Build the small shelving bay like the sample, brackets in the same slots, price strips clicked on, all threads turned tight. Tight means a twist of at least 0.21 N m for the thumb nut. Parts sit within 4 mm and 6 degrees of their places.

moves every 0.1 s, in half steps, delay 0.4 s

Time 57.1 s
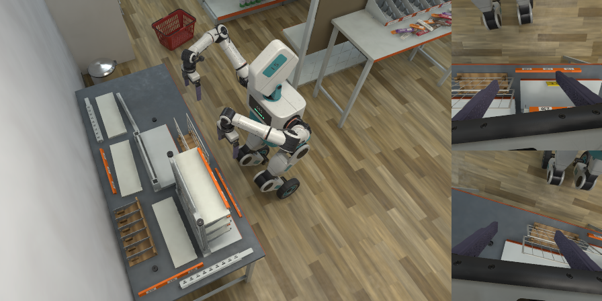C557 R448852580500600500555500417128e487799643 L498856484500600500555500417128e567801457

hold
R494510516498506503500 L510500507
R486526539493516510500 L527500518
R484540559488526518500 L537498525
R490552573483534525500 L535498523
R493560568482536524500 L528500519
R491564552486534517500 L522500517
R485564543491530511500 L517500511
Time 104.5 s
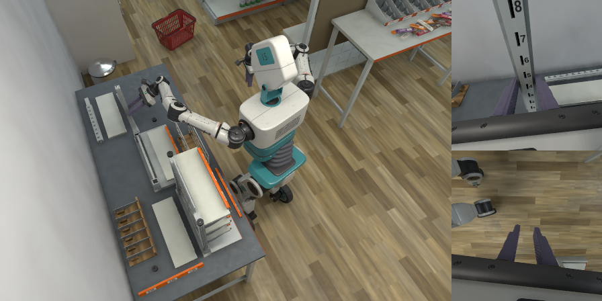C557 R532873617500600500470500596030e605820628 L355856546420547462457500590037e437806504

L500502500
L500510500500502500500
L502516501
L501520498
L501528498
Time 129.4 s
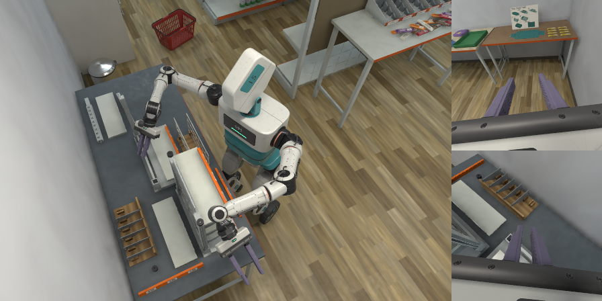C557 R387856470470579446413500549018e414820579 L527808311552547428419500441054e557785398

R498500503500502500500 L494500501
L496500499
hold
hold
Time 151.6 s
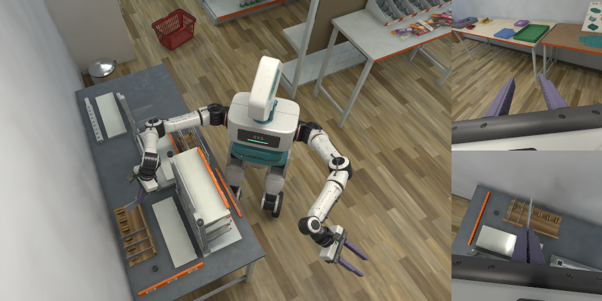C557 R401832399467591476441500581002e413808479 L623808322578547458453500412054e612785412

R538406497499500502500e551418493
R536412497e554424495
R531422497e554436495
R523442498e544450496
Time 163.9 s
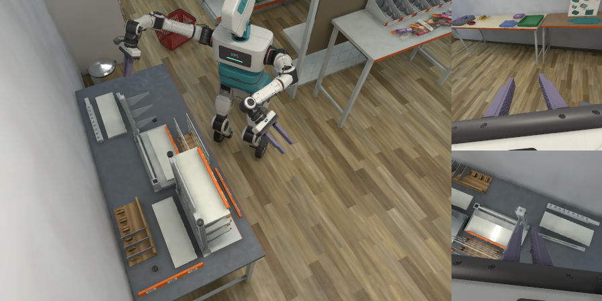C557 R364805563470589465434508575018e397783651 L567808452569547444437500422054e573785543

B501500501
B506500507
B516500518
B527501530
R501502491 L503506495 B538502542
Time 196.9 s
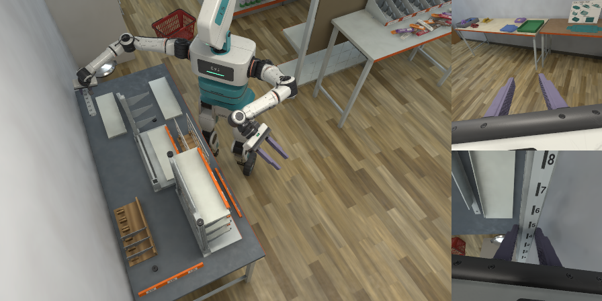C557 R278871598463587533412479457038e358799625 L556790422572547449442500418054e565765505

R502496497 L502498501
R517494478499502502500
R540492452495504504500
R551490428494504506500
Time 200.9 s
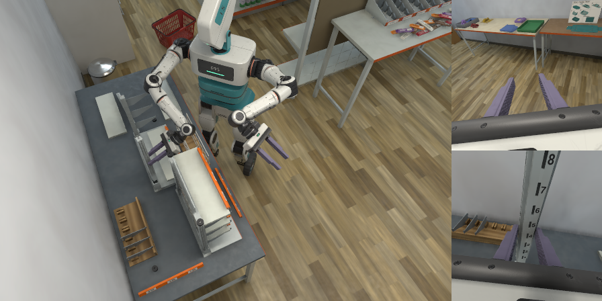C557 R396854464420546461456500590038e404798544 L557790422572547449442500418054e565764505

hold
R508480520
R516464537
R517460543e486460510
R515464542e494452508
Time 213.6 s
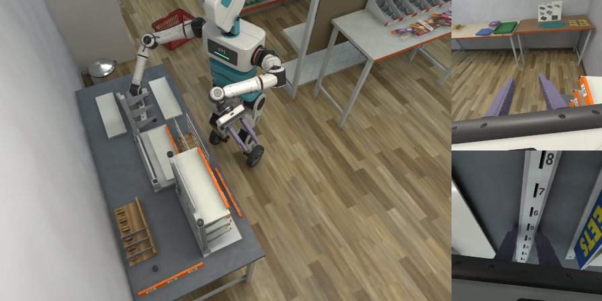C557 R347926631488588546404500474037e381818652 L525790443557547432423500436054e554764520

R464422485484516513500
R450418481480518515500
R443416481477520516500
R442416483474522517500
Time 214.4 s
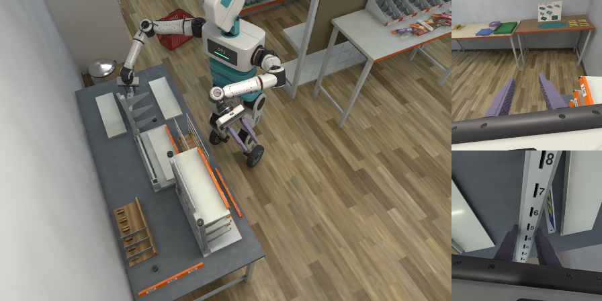C557 R334898627481593530402483491037e379805666 L524790442557547432423500436054e554764520

R466448489487510505500e503480507
R477464494492506504500
R488480497
hold
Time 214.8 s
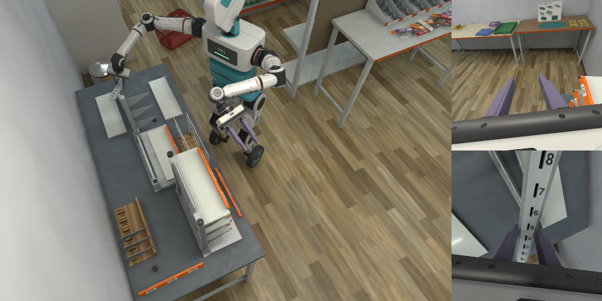C557 R322882623475596515404473512037e380801674 L524790443557547432423500436054e554764520

hold
hold
B501500501
B509500508
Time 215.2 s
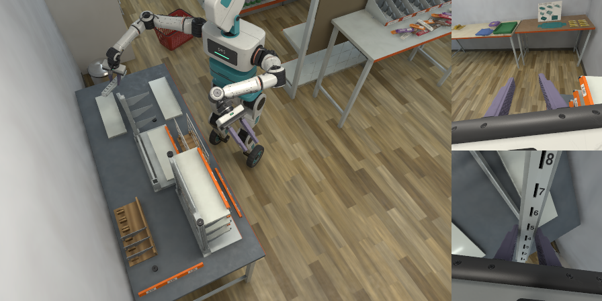C557 R318875622474596511405472517037e380798674 L524790443557547432423500436054e554764520

B523500521
L501504496 B538501534
R499500490 B549502544
L502504494 B554503547
L504502498 B551502545
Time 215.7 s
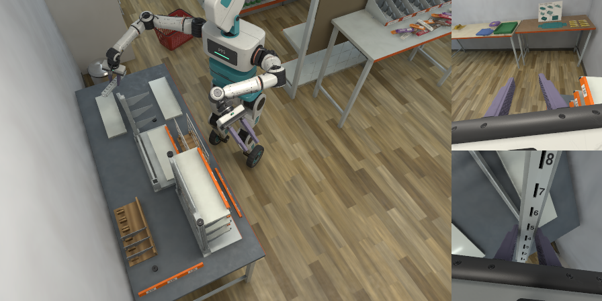C557 R317875620473596511405472516037e379798672 L526790442557547433424500435054e554764520

B542501538
B528501526
R501494506 L501496506 B512501511
R500494507 L498494506
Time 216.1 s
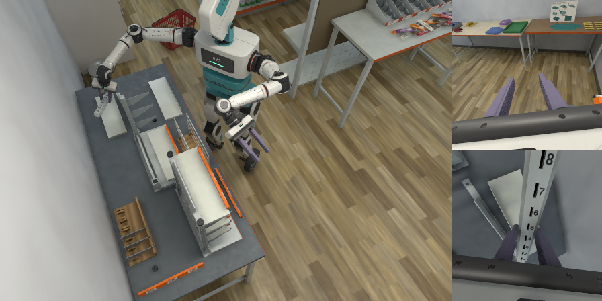C557 R311876585473596508404472506037e365798638 L536790430564547439431500428054e558764509

R500494507 L498494506
hold
hold
hold
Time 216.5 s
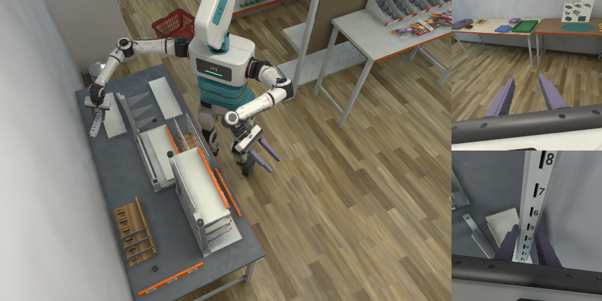C557 R308876550472596506404472496037e358798614 L548791419570547446439500421054e560764502

hold
hold
hold
R521490476498502503500
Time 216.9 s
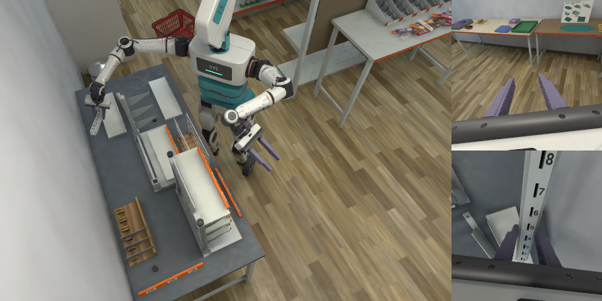C557 R308876552472596505404472496037e358798616 L548790420570547446439500421054e560764502

R541480450497506505500
R551468428493510507500
R549462420490512508500
R544456416488512511500
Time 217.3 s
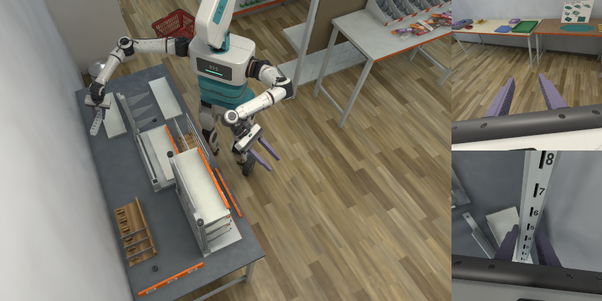C557 R308876552472596505404472496037e358798616 L548790420570547446439500421054e560764502

R542454415485514512500
R544452416481518514500
R546452418480520515500
R549452420477520516500e517478446
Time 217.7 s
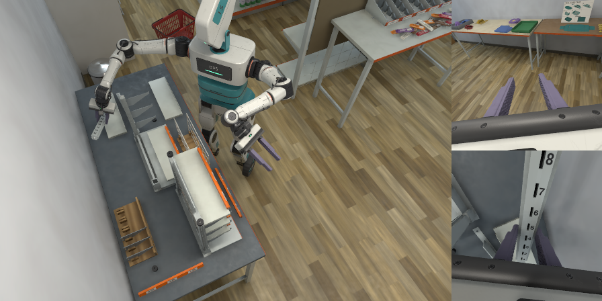C557 R317870538468595503406467505037e359796608 L548790420570547446439500421054e560764502

R555454421476522515500
R562460426473522515500
R567464429470524516500
R572470433467524517500
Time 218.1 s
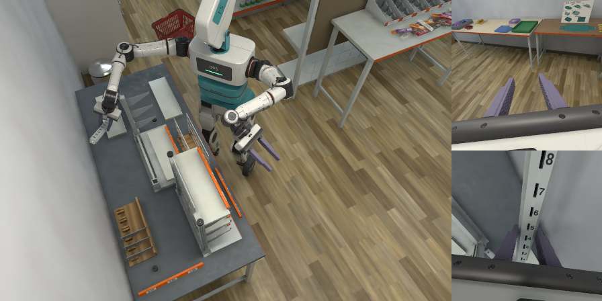C557 R327860519458591496411460522037e361793597 L548790420570547446439500421054e560764502

R577478439467524514500
R581484441468522512500
R582488442468520512500
R586494444466520511500e545504436
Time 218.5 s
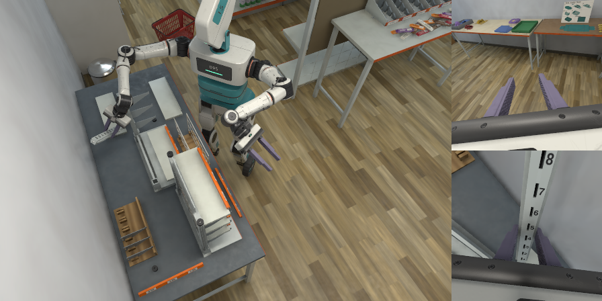C557 R340852503446583486422457546037e366790586 L548790420570547446439500421054e560764502

R585498446466518511500e551508435
R585500446467516509500e559512434
R584506443468514508500
R581508441469512506500
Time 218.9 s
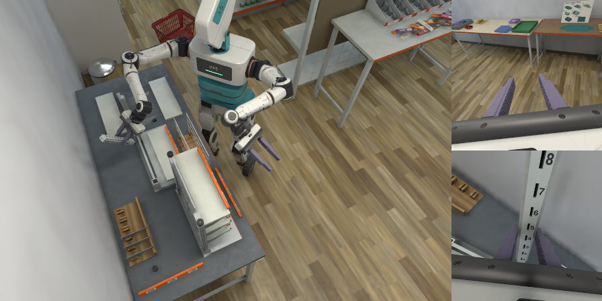C557 R357848489435572477436465568037e373790574 L548790420570547446439500421054e560764502

R578512442469512506500
R568516445472510505500
R556520453478506504500
R536520469483504503500
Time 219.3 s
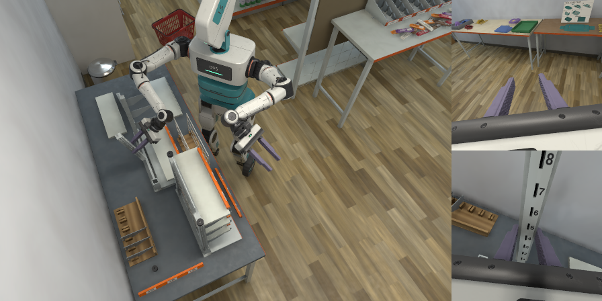C557 R376849477427560468448480583037e385793560 L548790420570547446439500421054e560764502

R519520482489502502500
R508512491
hold
hold
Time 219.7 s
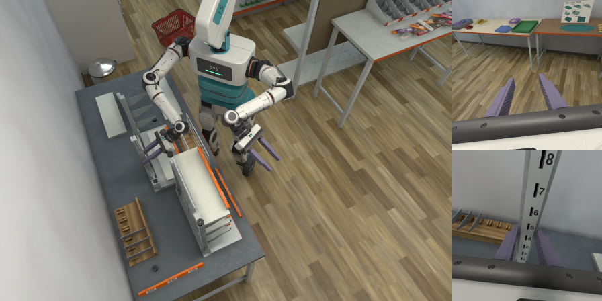C557 R391853464422550463455496589037e401800549 L548790420570547446439500421054e560764502

R499496502499502502500
hold
hold
R503506499
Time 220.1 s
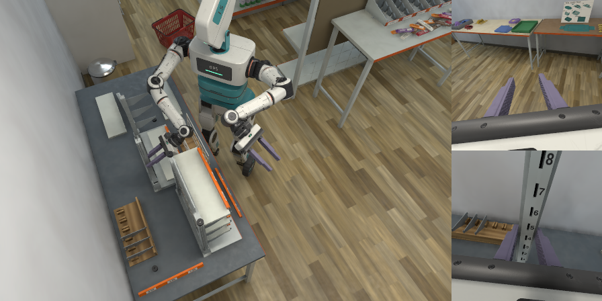C557 R394856462421548462456500590037e405804547 L548790420570547446439500421054e560764502

R504514501
R503520502
R502524501
R500534500
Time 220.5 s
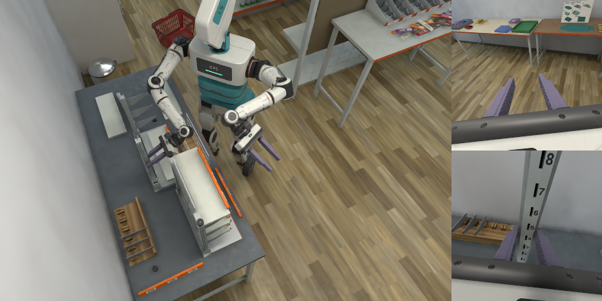C557 R394856462421547462457500590037e406804547 L548790420570547446439500421054e560764502

R502544501
R502548501
R500544500
R500532500
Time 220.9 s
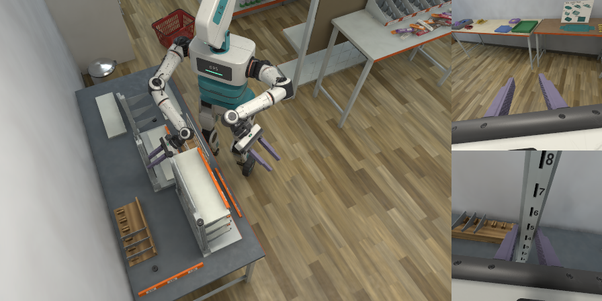C557 R394861462420547462457500590037e407806547 L548790420570547446439500421054e560764502

R502522501
R502514501e506502499
R500512500e507498497
R500506500e503498499
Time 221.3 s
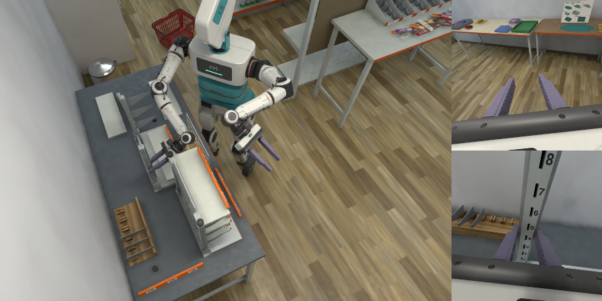C557 R394871462420547462457500590037e409812546 L548790420570547446439500421054e560764502

Re504500498
hold
hold
R500498500
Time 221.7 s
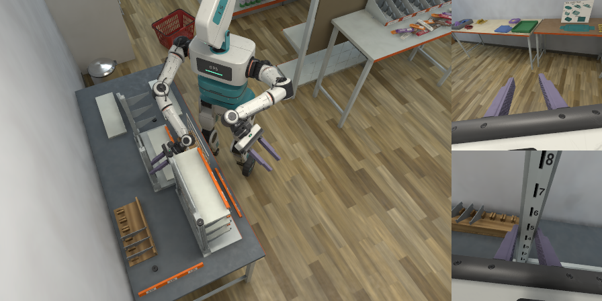C557 R394875462420547462457500590037e410814546 L548790420570547446439500421054e560764502

hold
hold
hold
R500500500500500500517
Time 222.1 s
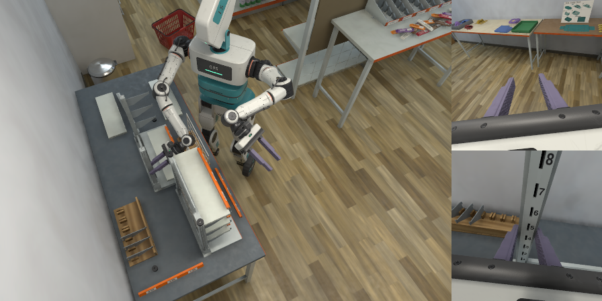C557 R394875462420547462457500590037e411814546 L548790420570547446439500421054e560764502

hold
hold
hold
hold
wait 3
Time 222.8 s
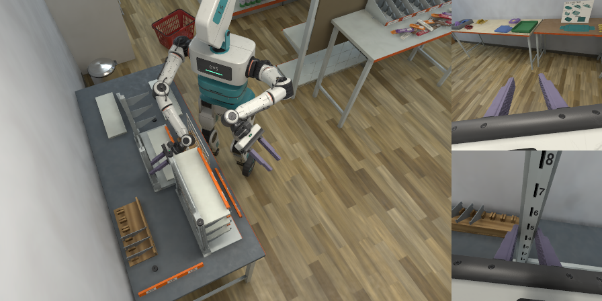C557 R394875462420547462457500590037e411813546 L548790420570547446439500421054e560764502

hold
hold
hold
hold
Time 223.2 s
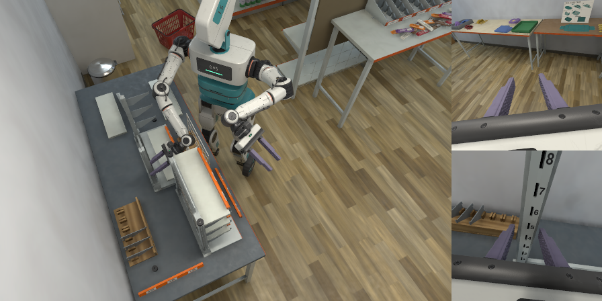C557 R394875462420547462457500590054e411813546 L548790420570547446439500421054e560764502

hold
hold
R522488510
R543474522
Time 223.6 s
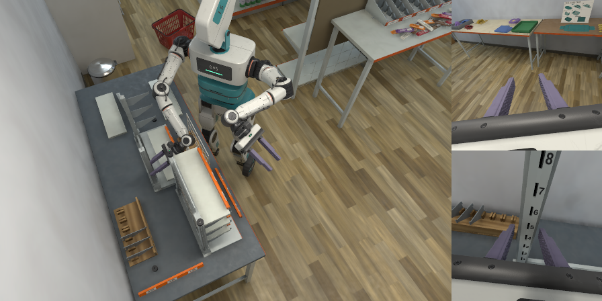C557 R394875462420547462457500590054e411813546 L548790420570547446439500421054e560764502

R553468526
R551472527503498499500e510464492
R548482532512486496500e488452499
R541492542519472493494
R533504551524458492500
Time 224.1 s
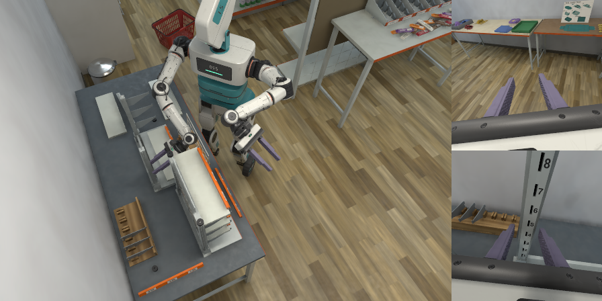C557 R399872464421547462457500590054e411812546 L548790420570547446439500421054e560764502

R528512555529450493485
R527518557532448492500
R525520556533448493476
R524520557534448496500
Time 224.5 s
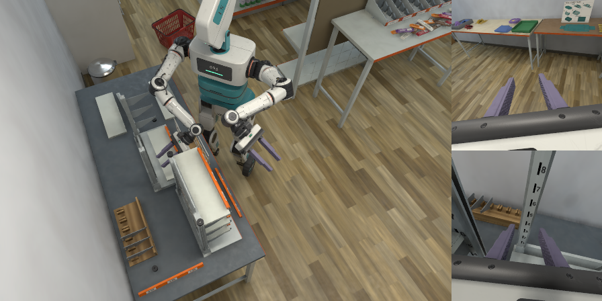C557 R409868472427552457447495584054e407803546 L548790420570547446439500421054e560765502

R526518558532448495476
R531516562532448495500e453470545
R534514564532448495500e462470542
R540510566533450493500e465472541
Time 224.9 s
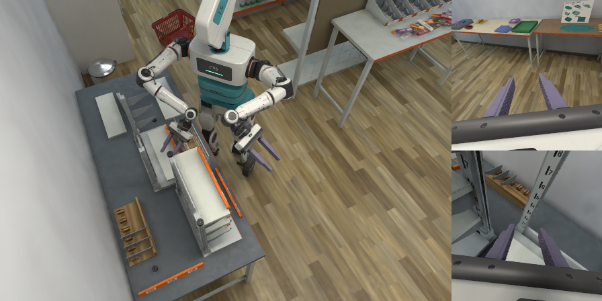C557 R416871484449566445418482555050e391796555 L548790420570547446439500421054e560764502

R547508570536450490500e473478537
R556504574535452487500e476482532
R561502577533456483500e482484527
R558502568528464483500
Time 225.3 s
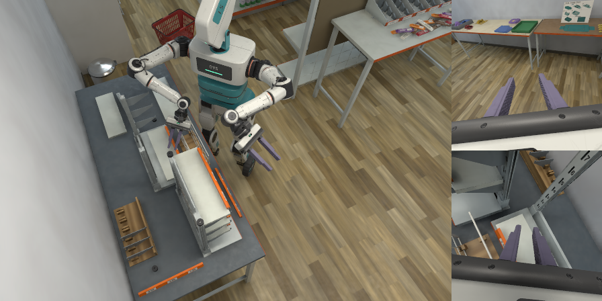C557 R422874497473581448404477513026e380790565 L548790420570547446439500421054e560764502

R551504553522474486500
R534508535515482488500
R518512519508488491500
R506510509504494493500
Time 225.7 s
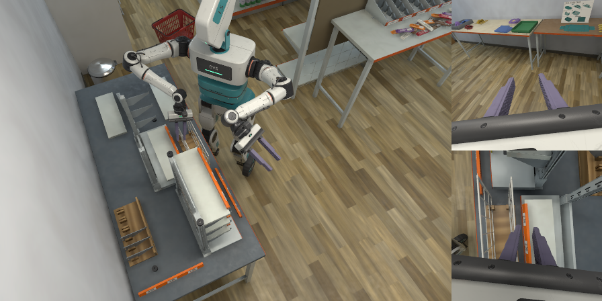C557 R434875514498593464404487473026e375785572 L548790420570547446439500421054e560764502

R501504503
hold
hold
R481514492
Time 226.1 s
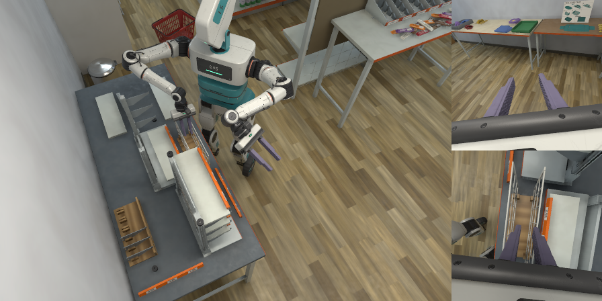C557 R442877522511596476409500458026e373787574 L548790420570547446439500421054e560764502

R464528485503500499500
R466540487504500498500
R476546489
R489550495e502522494
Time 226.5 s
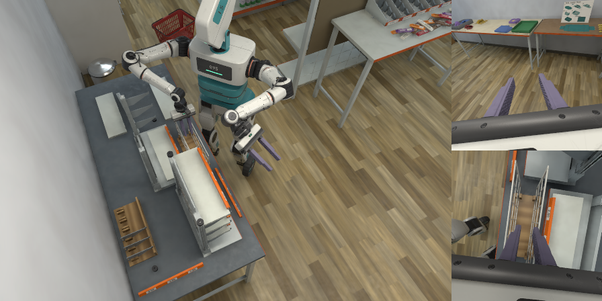C557 R442877522512597477410501457026e373787574 L548790420570547446439500421054e560764502

R497548498
R500538500498500499500
R499528502
R500514500
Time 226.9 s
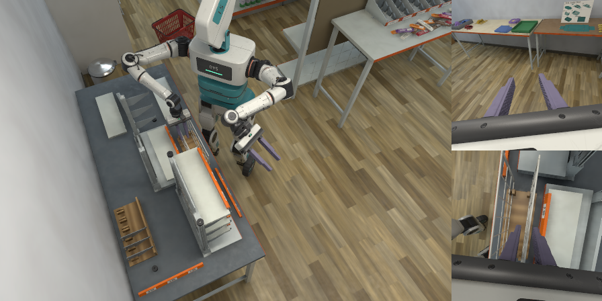C557 R436885520513597479410503457026e371793576 L548790420570547446439500421054e560764502

R500504500
hold
R500500500500500500474
hold
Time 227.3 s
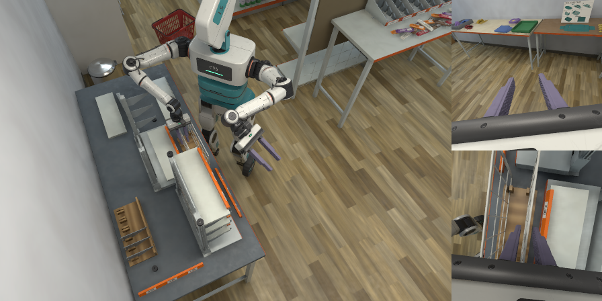C557 R435894520514597478410503457026e371797575 L548790420570547446439500421054e560764502

hold
hold
hold
hold
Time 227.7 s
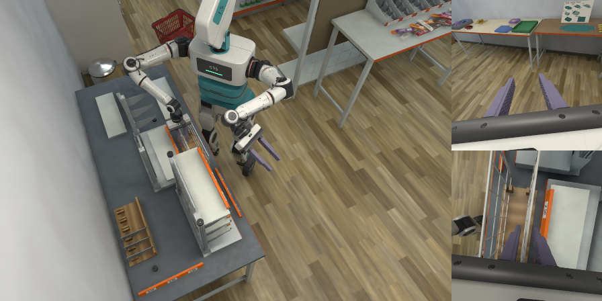C557 R435895520514597478410503457026e371797575 L548790420570547446439500421054e560764502

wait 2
R499478502
R497454501
R498444499
R498442499e498464511
R486430493
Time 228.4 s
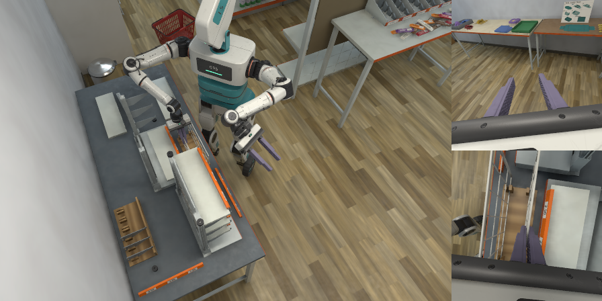C557 R435895520514597478410503457004e371797575 L548790420570547446439500421054e560764502

R473416487
R463410483501500498500
R456406480499500497500
R453406480499500497500
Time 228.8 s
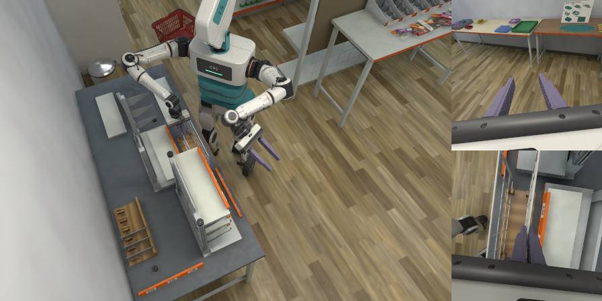C557 R435884520514597478410503457004e370791577 L548790420570547446439500421054e560764502

R451406479499500497500
R450406481e497472527
R451406484e502468523
R452406485500502500500e503472517
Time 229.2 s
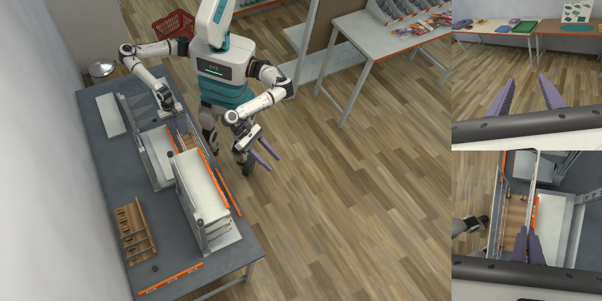C557 R427864516515597479410505457004e367784585 L548790420570547446439500421054e560764502

R452406485e505474511
R451406486e507474507
R450408488e509474504
R448408487499500502500e514470497
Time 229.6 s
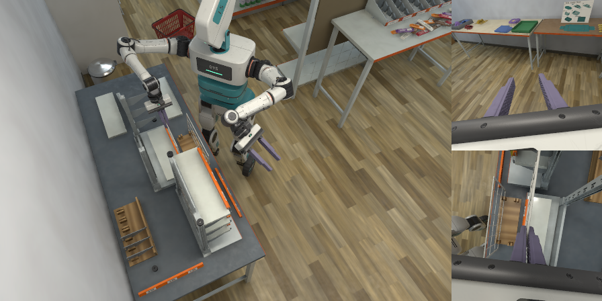C557 R418846513516596479410506457004e367778591 L548790420570547446439500421054e560764502

R448408487
R447408489501500503500
R446410488499500504500
R442412485498502506500
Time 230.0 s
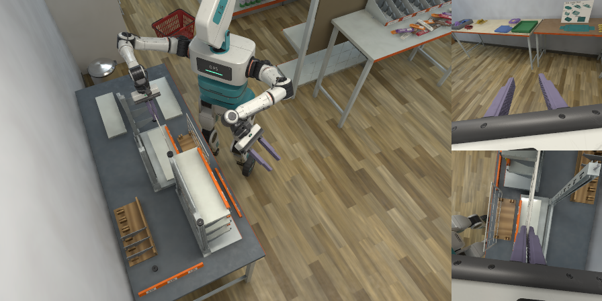C557 R405823510517596479410506458004e368772593 L548790420570547446439500421054e560764502

R440418486500502507500
R441434487500502507500
R447454486500502507500
R458476487
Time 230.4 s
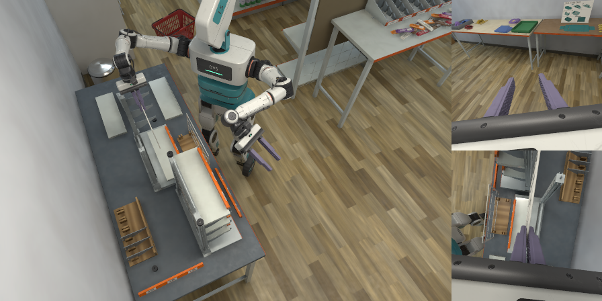C557 R394803507515597480410505457004e373765590 L548790420570547446439500421054e560764502

R471496490499500504500
R483514496
R496522499
R500516500
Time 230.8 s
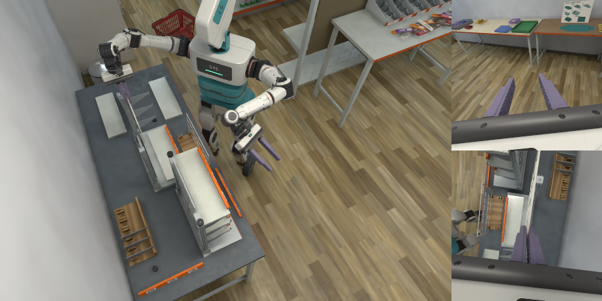C557 R381788504511597480409501458004e380759583 L548790420570547446439500421054e560764502

R500506500
hold
hold
hold
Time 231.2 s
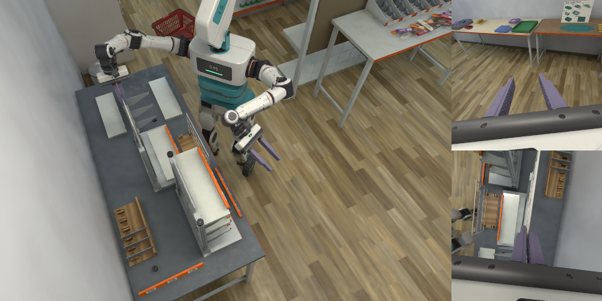C557 R377790503509598480409500458004e380760582 L548790420570547446439500421054e560764502

R498502503
R495506504
R495508504
R499510502
R501510498497502501500
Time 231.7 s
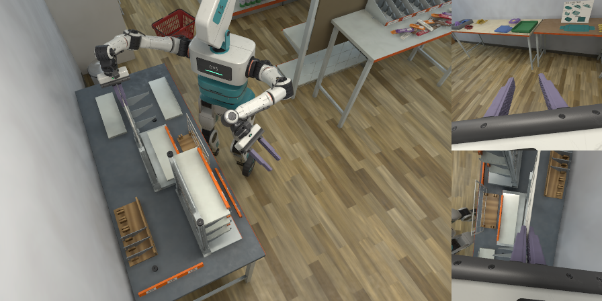C557 R377791503509598480409500458004e380761582 L548790420570547446439500421054e560764502

R501510498
R500508500497500498500
R499508502
R498508503497500498500
